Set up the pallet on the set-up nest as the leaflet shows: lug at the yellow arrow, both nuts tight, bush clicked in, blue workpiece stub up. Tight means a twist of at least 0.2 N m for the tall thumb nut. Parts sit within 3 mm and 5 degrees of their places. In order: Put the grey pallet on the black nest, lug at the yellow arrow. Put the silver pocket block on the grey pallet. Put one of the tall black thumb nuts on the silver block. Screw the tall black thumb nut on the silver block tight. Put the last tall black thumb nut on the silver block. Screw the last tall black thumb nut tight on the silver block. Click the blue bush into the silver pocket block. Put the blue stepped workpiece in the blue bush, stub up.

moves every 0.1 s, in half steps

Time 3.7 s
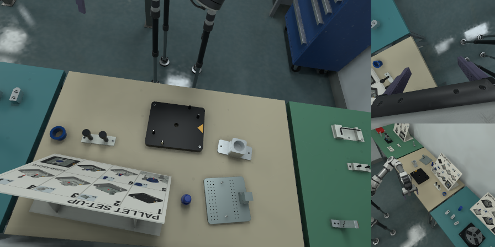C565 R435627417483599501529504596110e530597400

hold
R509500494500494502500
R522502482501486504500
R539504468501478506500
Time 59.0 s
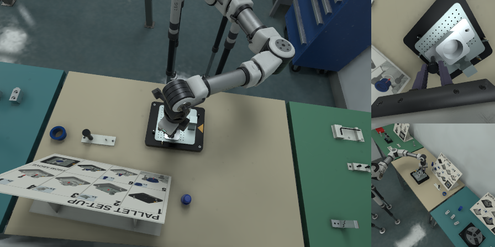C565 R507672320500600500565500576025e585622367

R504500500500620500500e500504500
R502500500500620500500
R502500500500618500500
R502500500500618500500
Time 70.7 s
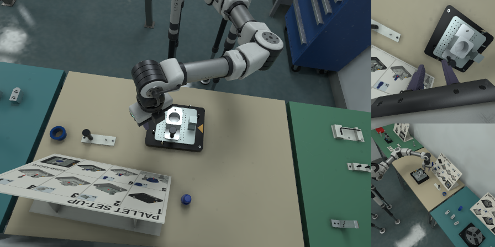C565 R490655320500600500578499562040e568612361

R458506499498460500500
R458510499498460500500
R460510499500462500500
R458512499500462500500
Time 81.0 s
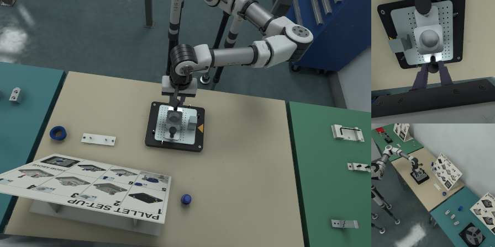C565 R510671348499600500401499511025e597615374

R502504504502620500500
R502504504502620500500
R502504502502620500500
R502504502502620500500
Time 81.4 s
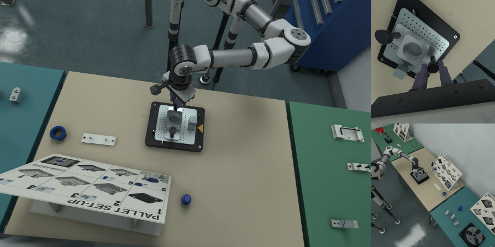C565 R510671348499600500433499574025e597618374

R504504502502622500500e496516496
R504504502502622498500
R504504502502620498500
R504504502502620498500
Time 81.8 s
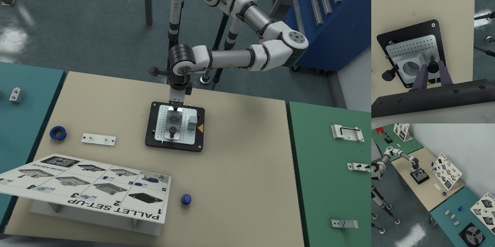C565 R510671348501600500520500598025e596620373

R504504500502620500500
R504504500502620500500e498516498
R504504500502620498500
R504504500500620498500
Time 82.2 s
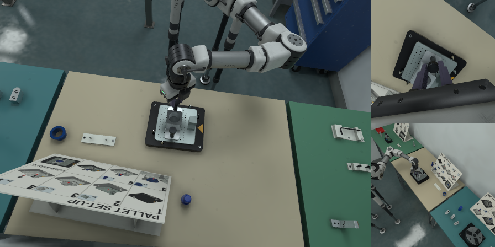C565 R510671348501600500580499560025e596622373

R504504500500620498500
R502504498502620498500
R502504498502620498500
R502504498500620498500e500512498
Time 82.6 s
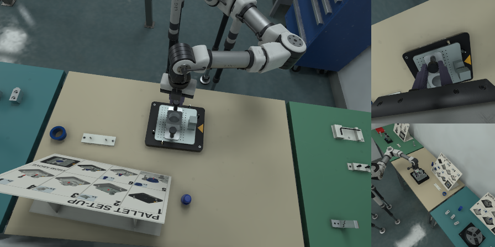C565 R510671349501600499596498471025e596623373

R502502498500620500500
R500502500500620500500
R500502500500614500500
R500502500500576500500
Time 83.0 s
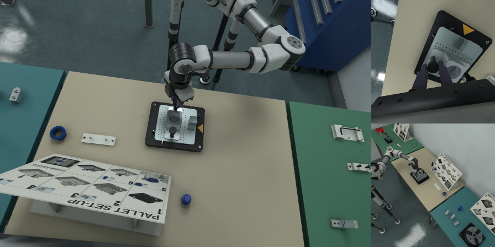C565 R511671348500600498547498412025e596624373

hold
R500502500500506500500
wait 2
R500504500500500500515
R500504500500500500509
hold
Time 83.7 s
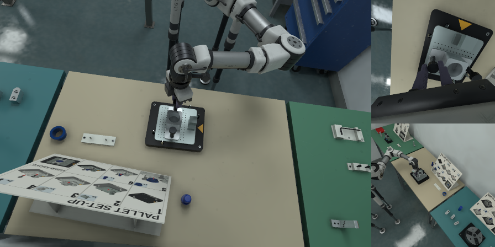C565 R511671348500600498541498409025e596625373

hold
hold
hold
R500498500500476500500
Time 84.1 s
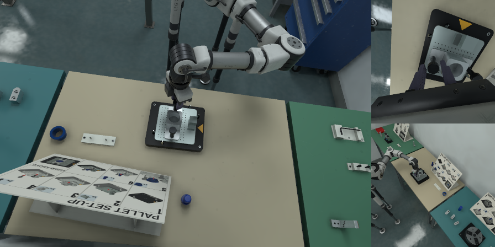C565 R511671348500600498541498409034e596625373

R500498500500432500500
R500498500500396500500e498496498
R500500500500384502500
R500500500500382502500
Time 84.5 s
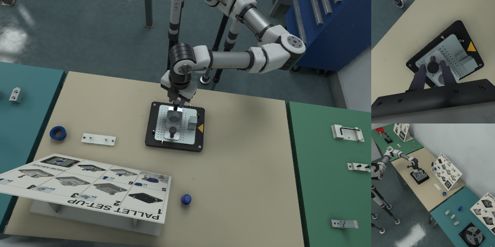C565 R511671348500600498591499458034e596624373

R500498498500382500500
R500498498500382500500e498498498
R500500500500382502500
R500500500500380502500
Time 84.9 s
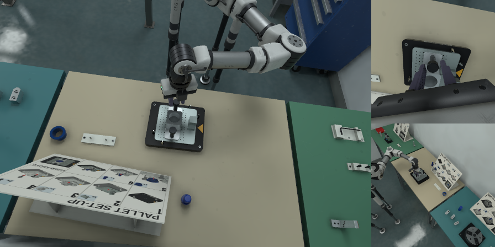C565 R511671348500600499592500538034e596623373

R500500500500380500500
R500500500500382500500
R500500500500382500500
R500500500500382500500e500496500
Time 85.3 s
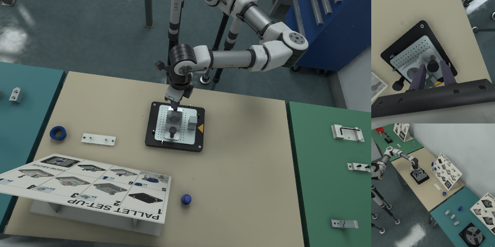C565 R511671348501600499534500594034e597621374

R500500500500382500500
R500500500500382500500
R500498500500382500500
R500500500498382500500
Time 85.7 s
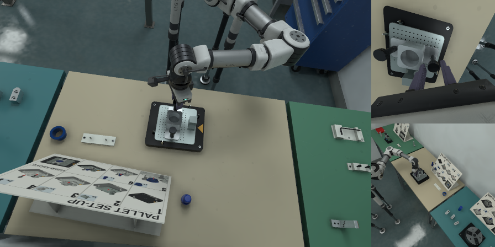C565 R511671348500600500454500589034e597619374

R500500500498382500500e502494502
R500500500500382500500
R500500500500382500500
R500500500500382500500
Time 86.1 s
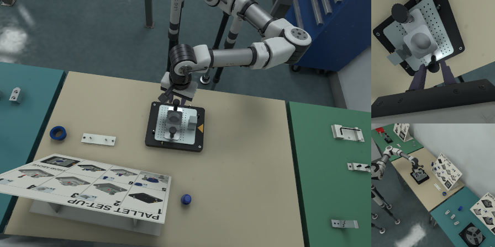C565 R511671348500600499404501527034e597617374

R500500500498382500500
R500500500500380500500
R500500500500380500500e502492502
R500500500500382500500
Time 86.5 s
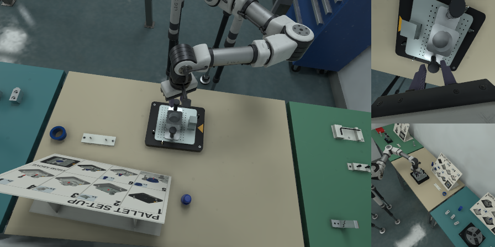C565 R511671348500600499410500456034e597614374

R500500500500382500500
R500500500500382500500
R502500500500382500500
R500500500500406500466
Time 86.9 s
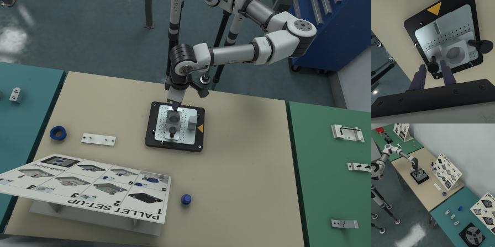C565 R511671348500600499480499402034e597611375

R500498500500448498500
hold
R500500500500498500500
R500502500500526500500e504514500
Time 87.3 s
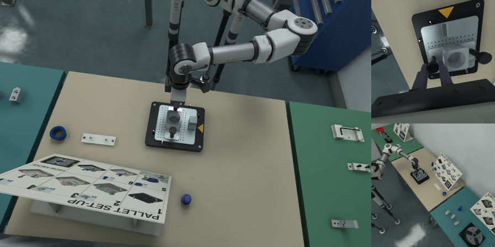C565 R511671348501600499494499400025e596609375

R500502500500570500500
R500502500500604500500
R500502500500618500500
R500502500502620500500
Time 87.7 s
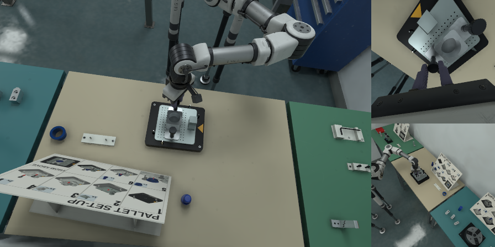C565 R511671348501600499438499422025e597612375

R500502500502620500500
R500502502502620500500e502522498
R500502502502620500500
R502502502502620500500
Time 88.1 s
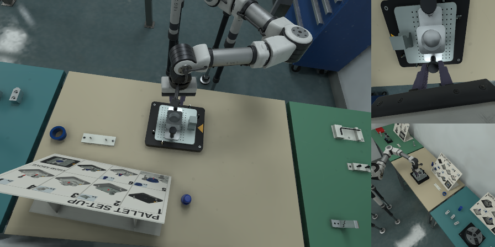C565 R510671348500600499400500494025e597616374

R502502502502620500500
R502502502502620500500
R502502502502620500500
R502502502502618500500e500520498
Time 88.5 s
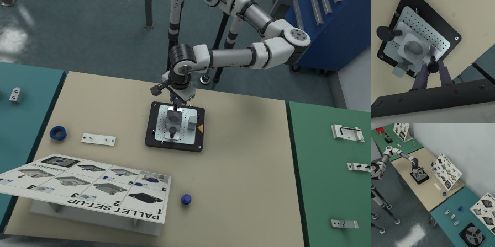C565 R510671348500600499436501577025e597618374

R504502502502618500500
R504502502502620500500
R504502502502620498500
R504502502502620498500
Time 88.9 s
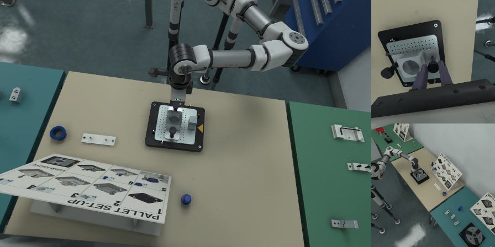C565 R510671348500600499504501600025e596621374

R504502500502620500500
R504502500502618500500
R504502500500618498500e498514498
R504502500500620498500
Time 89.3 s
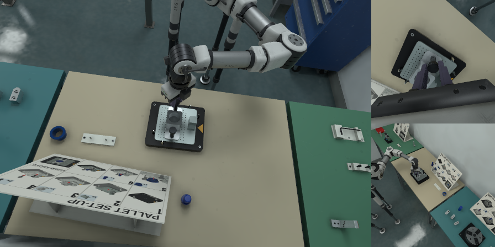C565 R510671349500600499583500556025e596622373

R504502498500620498500
R504502498500618500500
R504502498500618500500
R502502498500620500500
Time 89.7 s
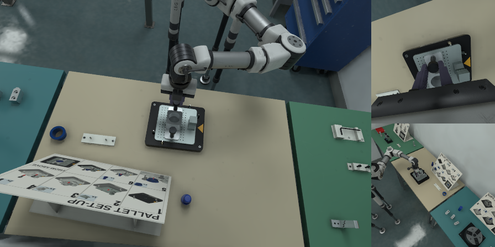C565 R510671349500600499599500487025e596624373

R502502498500620500500e500510500
R502502498500620500500
R502502498500618500500
R500502498500594500515
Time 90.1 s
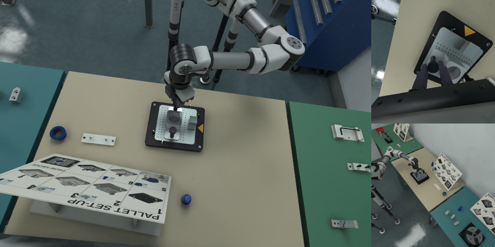C565 R511671348500600499557499418025e596625373

R500502498500550500509
hold
R500502500
hold
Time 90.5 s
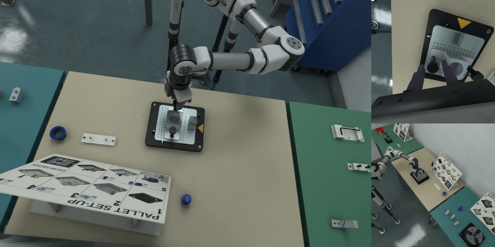C565 R511671348500600499538499407035e596625373

hold
hold
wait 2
R500500500500454500500
R500500500500408498500e498498498
